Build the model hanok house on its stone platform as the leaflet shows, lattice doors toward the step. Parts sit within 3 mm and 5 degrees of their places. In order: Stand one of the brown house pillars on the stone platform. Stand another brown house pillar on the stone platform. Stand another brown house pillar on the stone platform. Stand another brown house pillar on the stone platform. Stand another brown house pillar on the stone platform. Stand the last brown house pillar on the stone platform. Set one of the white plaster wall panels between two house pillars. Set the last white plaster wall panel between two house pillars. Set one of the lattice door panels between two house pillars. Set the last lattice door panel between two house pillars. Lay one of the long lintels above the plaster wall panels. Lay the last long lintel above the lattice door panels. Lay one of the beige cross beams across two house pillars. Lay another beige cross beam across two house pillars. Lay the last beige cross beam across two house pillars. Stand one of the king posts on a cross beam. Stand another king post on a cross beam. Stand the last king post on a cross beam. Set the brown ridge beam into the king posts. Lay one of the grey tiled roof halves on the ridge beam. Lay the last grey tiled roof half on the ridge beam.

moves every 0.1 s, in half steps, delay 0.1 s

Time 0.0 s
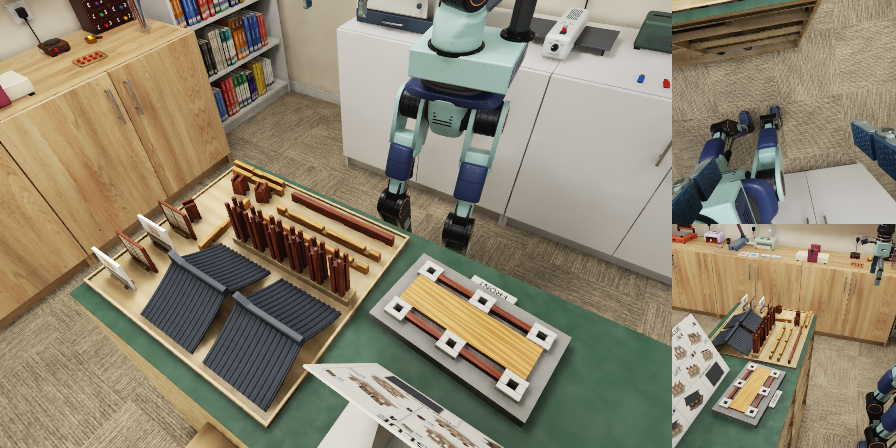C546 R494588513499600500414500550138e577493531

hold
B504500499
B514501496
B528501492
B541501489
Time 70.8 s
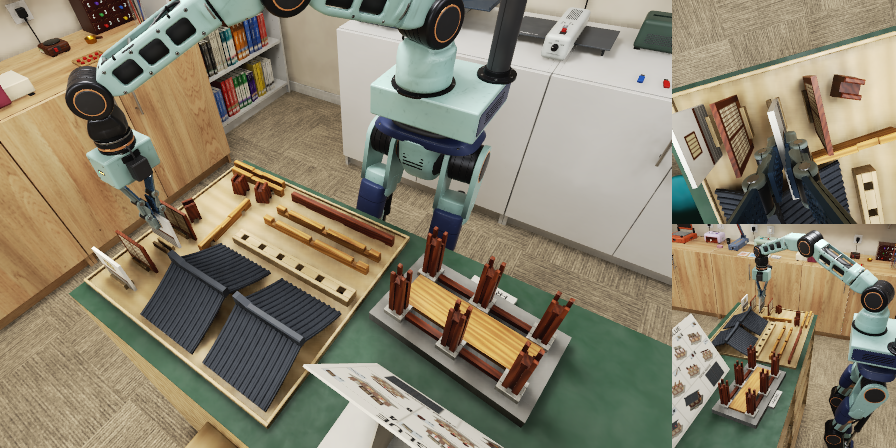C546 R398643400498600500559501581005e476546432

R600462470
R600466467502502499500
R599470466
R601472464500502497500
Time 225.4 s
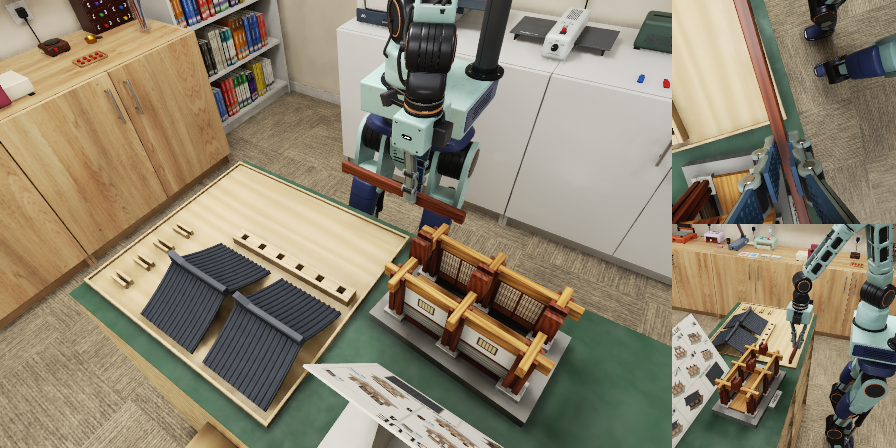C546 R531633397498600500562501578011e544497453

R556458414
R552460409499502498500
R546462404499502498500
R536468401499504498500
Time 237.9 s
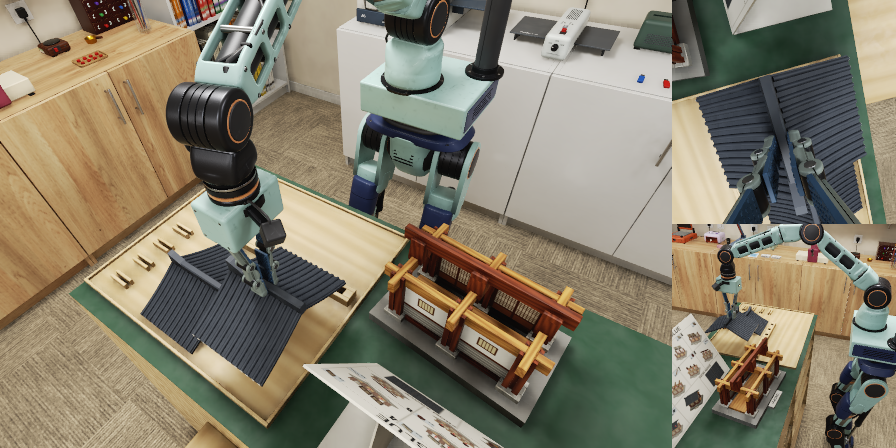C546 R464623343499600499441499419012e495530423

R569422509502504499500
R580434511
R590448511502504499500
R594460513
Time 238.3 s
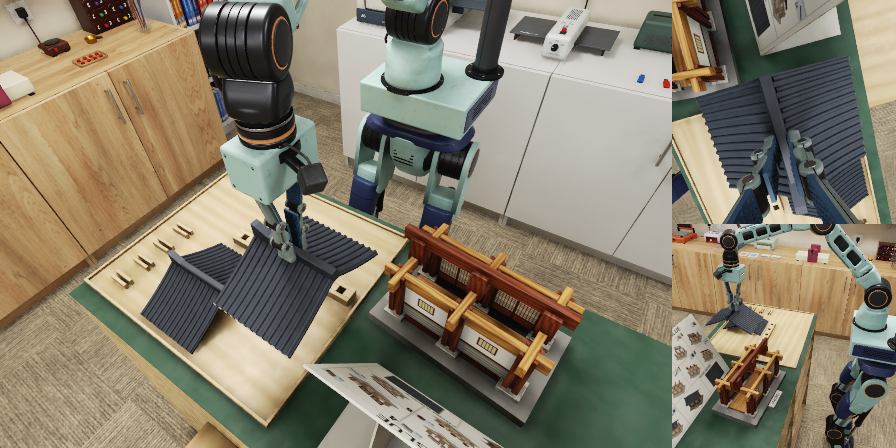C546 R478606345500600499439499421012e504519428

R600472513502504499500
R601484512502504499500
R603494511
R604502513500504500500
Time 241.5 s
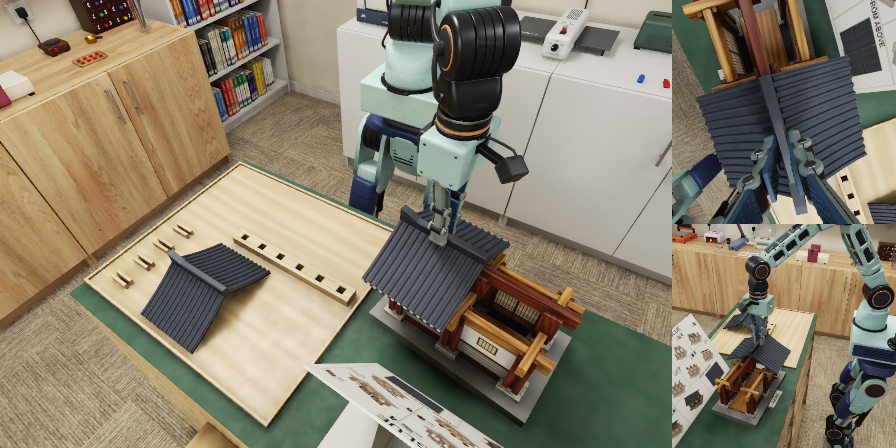C546 R532616356500600499432499427012e525507435

R500508500
R500506500
hold
hold
R500500500
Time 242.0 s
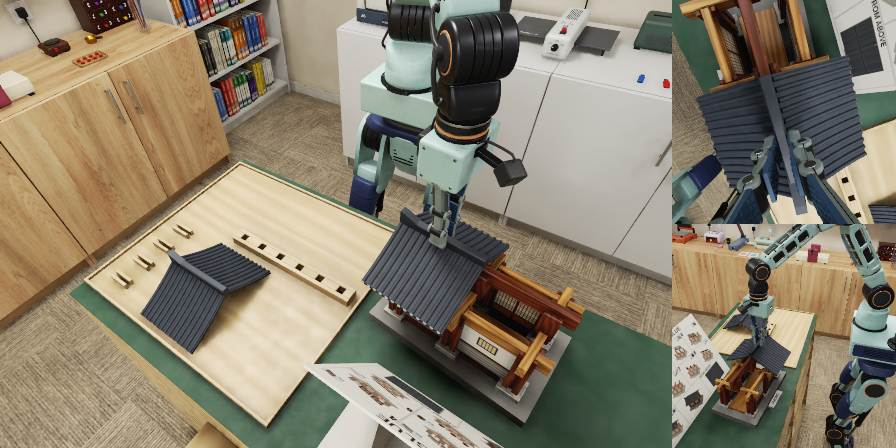C546 R532617356500600499432499427012e525508434

hold
hold
hold
R500500500500500500516
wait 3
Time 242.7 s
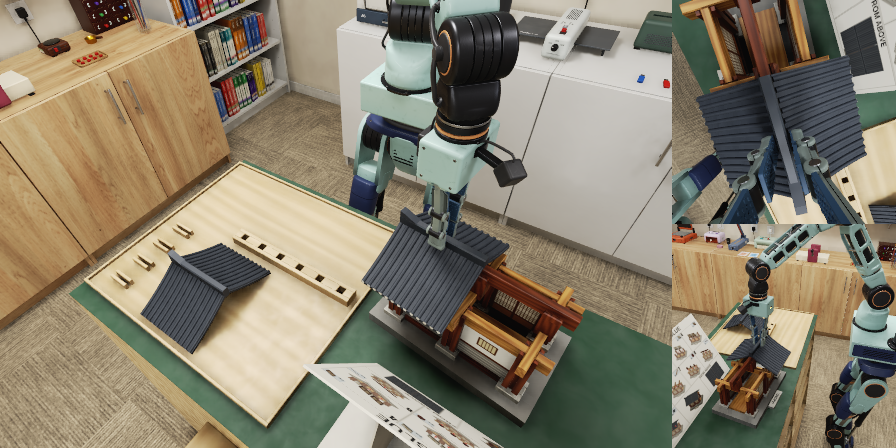C546 R532617356500600499432499427025e525507434

hold
hold
R497480500
R493460500500504500504
R487462502500512500500
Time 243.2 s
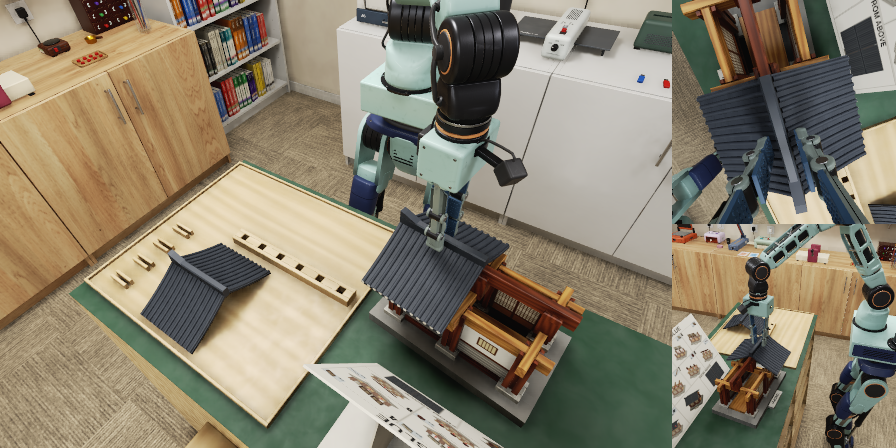C546 R532616356500600499432499427028e525507435

R482476503500520500500
R475486503500530500500
R468490504500536500500
R464492505502536499500
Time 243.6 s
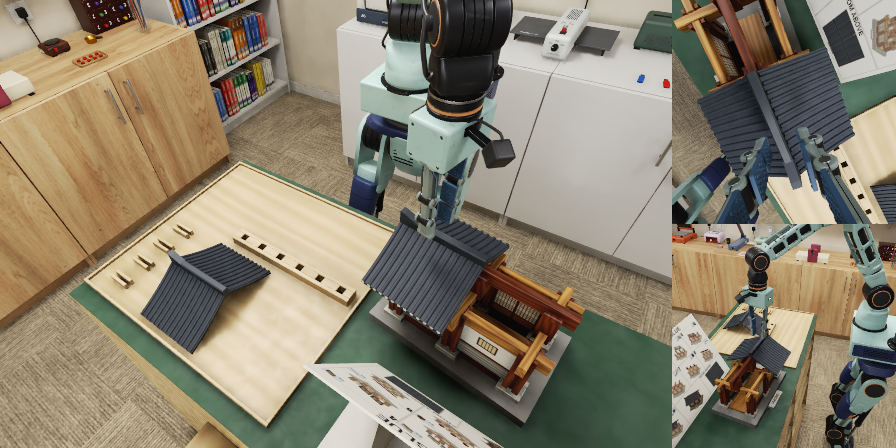C546 R528609356500600499422499438032e525505438

R459494505502536499500
R456498505500538500500
R454500504500538503500
R454502504501538502500
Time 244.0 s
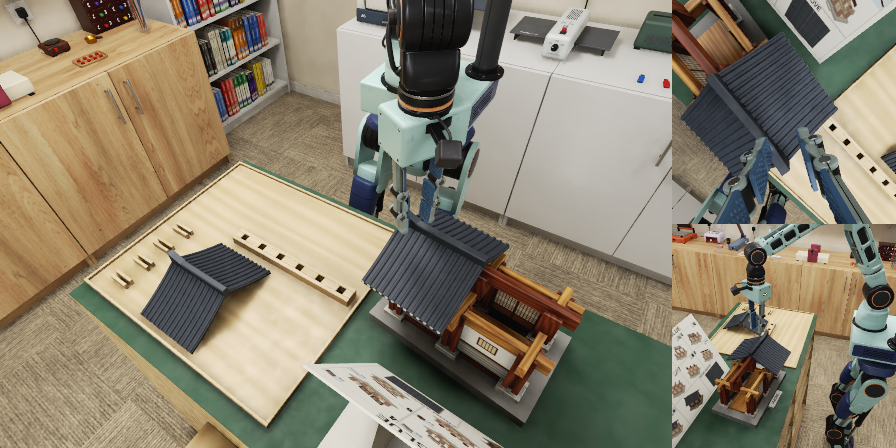C546 R520608357500600499407500462032e524505439

R454502504500538500500
R452504506500538500500
R450506507500538500500
R448508506500538500500
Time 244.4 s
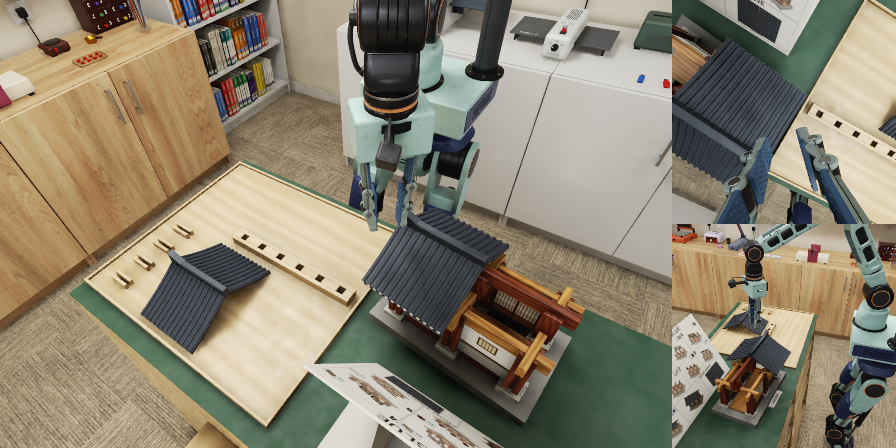C546 R509609358500600499400500490032e523505439

R448508506500536500500
R448510506500538500500
R449510505500538500500
R445512506501538502500
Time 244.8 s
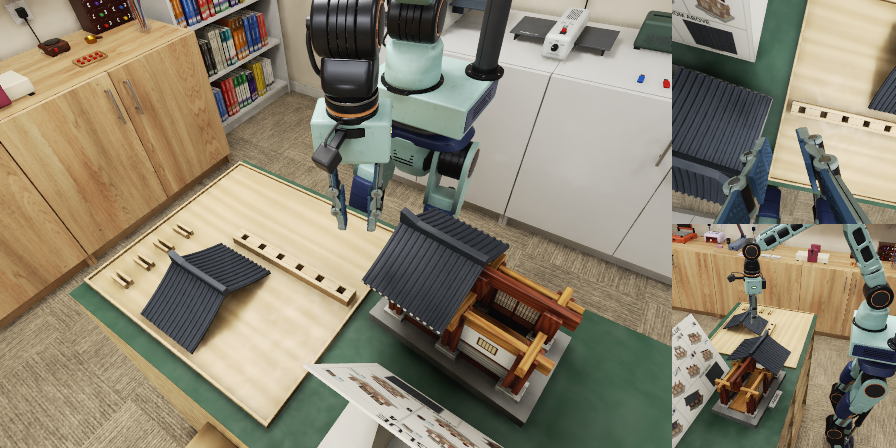C546 R498610360500600499402500519032e520506438

R445512506501538502500
R448512506500538500500
R448514506500536500500
R445514506498536501500
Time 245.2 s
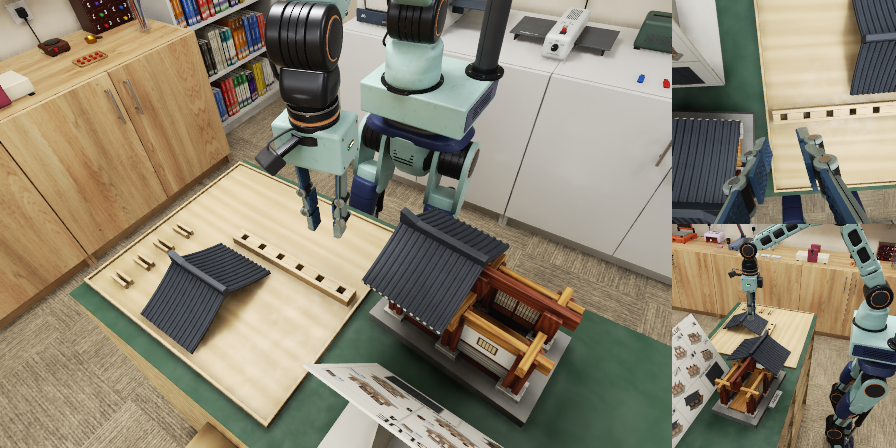C546 R486613361500600500411500546032e517508436

R445516506500538500500
R446516508500538500500
R445516506500538500500
R448516506500538500500
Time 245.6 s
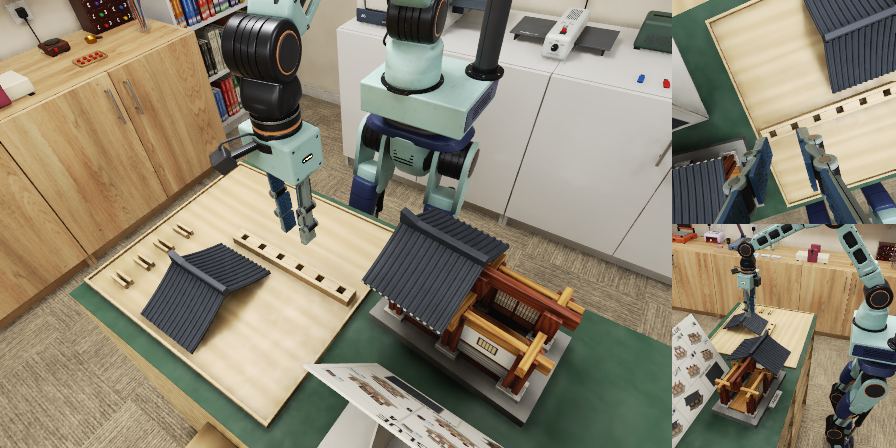C546 R474616362500600500428500569032e513511434

R448516506500538500500
R446518508500536503500
R445518506500538503500
R446520505500538500500
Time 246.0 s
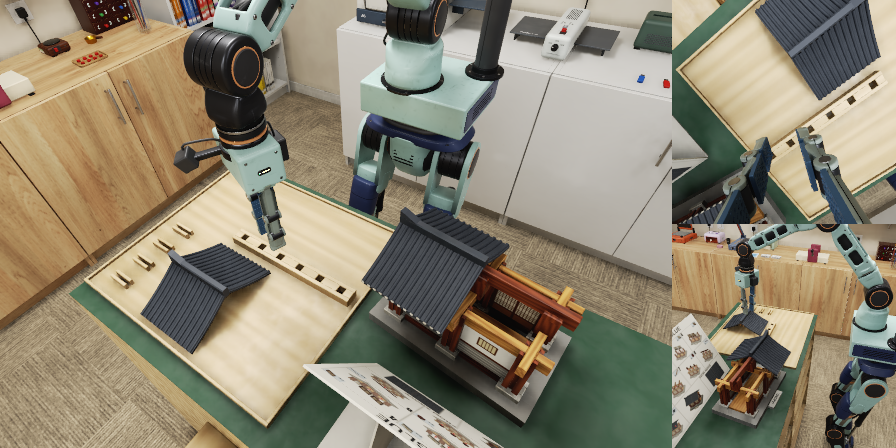C546 R463620364500600500450500587032e508515431

R448520506500538500500
R448520506500538500500
R448520506500538500500
R449522505498538501500
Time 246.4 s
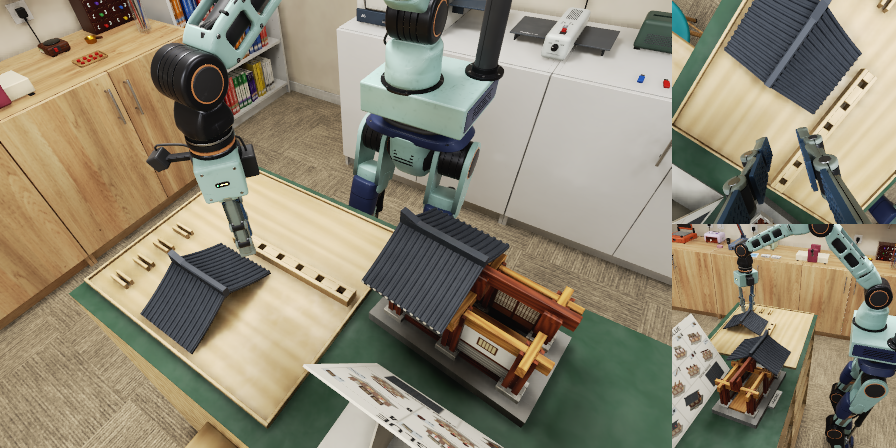C546 R451624365500600500478500597032e503521427

R449522508498538501500
R452522506500538500500
R452524506500538500500
R454524505500538500500
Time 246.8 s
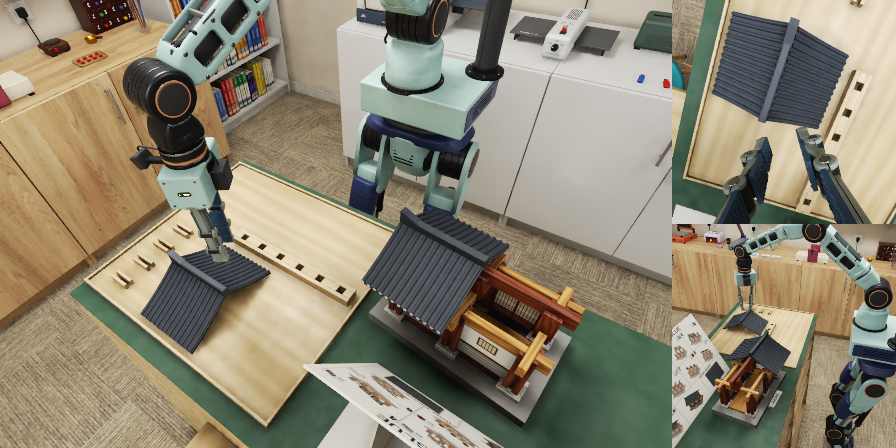C546 R440629367500600500506500600032e498527424

R455524506501538502500
R459526505498536501500
R462526506498536501500
R465524506500536500500
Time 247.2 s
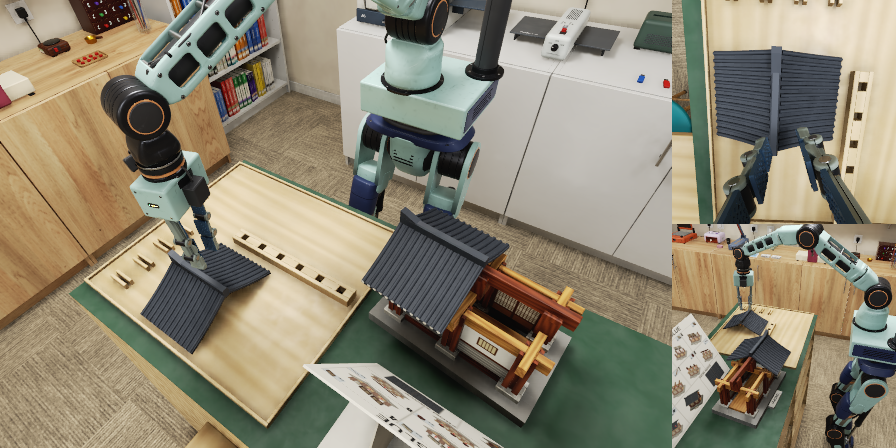C546 R430634368500600500534500594032e493534422

R471526504500534500500
R477530502500526500500
R483530500500516503500
R490520500500508503500
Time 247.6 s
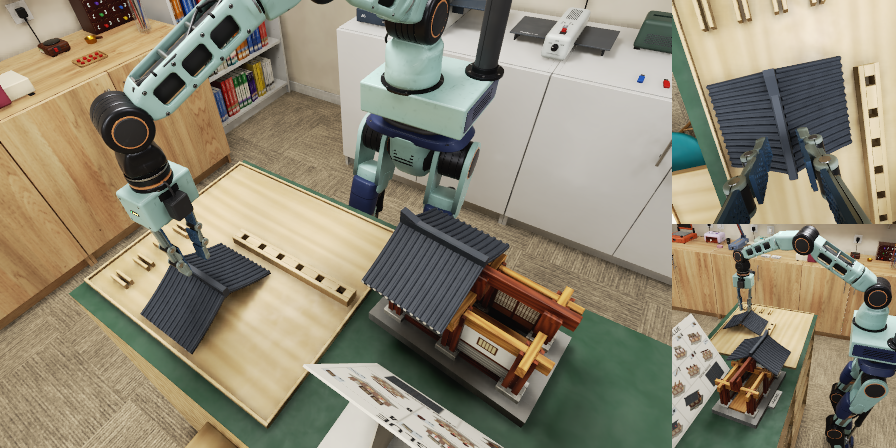C546 R424640368500600500556500583032e489541420

hold
hold
hold
R500500500
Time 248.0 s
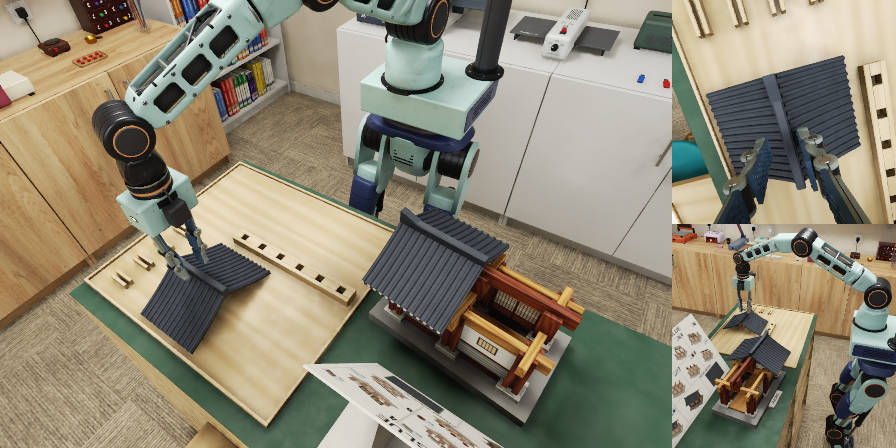C546 R423643368499600500559501581032e488542419

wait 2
R502514503
R504526505502500499500
R502530503
R501524502
